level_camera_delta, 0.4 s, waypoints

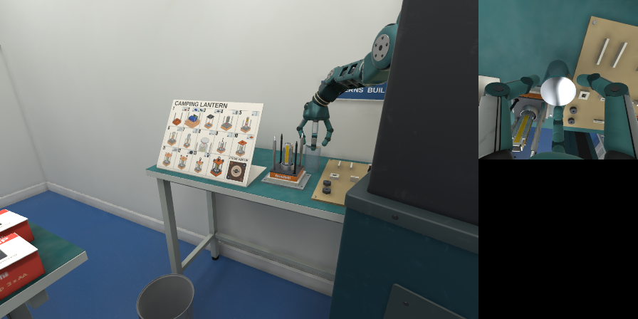R 278 267 865, 0 100 -1, 68 -1 -74, 70, tips 0 -43 152, 38 22 152, -37 22 152. Base. Camera 370, -1 35 94, 100 2 0

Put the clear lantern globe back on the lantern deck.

R501509500500500500501t500500500i500500500m500500500 B500500500
